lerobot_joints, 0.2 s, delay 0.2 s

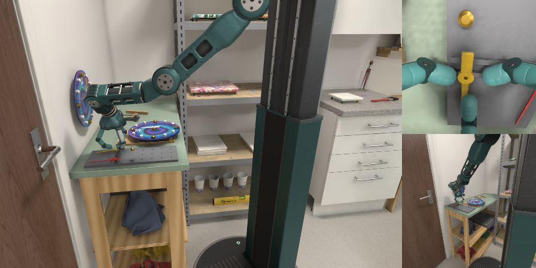R joints 31 42 43 -39 -94 -78, 468 -315 887, 0 1 -100, 69 73 1, 31, tips 0 -24 137, 21 12 136, -21 12 137. Torso joints 772. Base. Camera 582 684 1330, -41 -83 -38, -89 45 0
{"j1.pos": 31.3, "j2.pos": 42.1, "j3.pos": 42.6, "j4.pos": -38.6, "j5.pos": -94.0, "j6.pos": -77.6, "grip.pos": 21, "thumb_x.pos": 0.0, "thumb_y.pos": -23.9, "thumb_z.pos": 136.6, "index_x.pos": 20.8, "index_y.pos": 12.0, "index_z.pos": 136.0, "middle_x.pos": -20.5, "middle_y.pos": 11.9, "middle_z.pos": 136.8, "t1.pos": 772.4, "forward.pos": 0.0, "left.pos": 0.0, "turn_left.pos": 0.0}

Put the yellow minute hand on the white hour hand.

{"j1.pos": 31.4, "j2.pos": 42.3, "j3.pos": 41.7, "j4.pos": -38.6, "j5.pos": -93.5, "j6.pos": -77.3, "grip.pos": 17, "thumb_x.pos": 0.0, "thumb_y.pos": -19.9, "thumb_z.pos": 136.6, "index_x.pos": 17.8, "index_y.pos": 10.5, "index_z.pos": 137.0, "middle_x.pos": -17.0, "middle_y.pos": 9.9, "middle_z.pos": 136.8, "t1.pos": 772.4, "forward.pos": 0.0, "left.pos": 0.0, "turn_left.pos": 0.0}
